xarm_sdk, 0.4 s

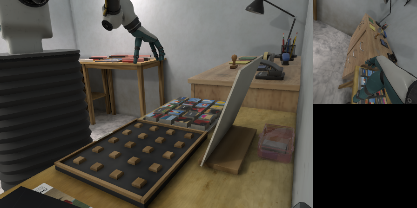R 389 -261 203, 1 -2 -100, 100 -1 1, 96, tips 15 -12 123, 21 106 124, 4 106 125, -13 107 122, -28 104 102. Base. Camera -139 -1047 292, 56 78 -29, 80 -59 -5
arm.set_servo_cartesian([389.3, -261.2, 202.8, 179.4, 0.9, 89.4])
arm.set_gripper_position(850)
arm.move_thumb(14.9, -12.0, 123.1)
arm.move_index(21.1, 105.6, 124.2)
arm.move_middle(3.9, 106.3, 125.3)
arm.move_ring(-12.5, 106.7, 121.6)
arm.move_little(-28.2, 104.3, 102.2)
base.move(0.0, 0.0, 0.0)

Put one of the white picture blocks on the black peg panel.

arm.set_servo_cartesian([408.6, -317.6, 202.9, 177.8, 3.1, 87.5])
base.move(0.1, 0.3, 0.0)
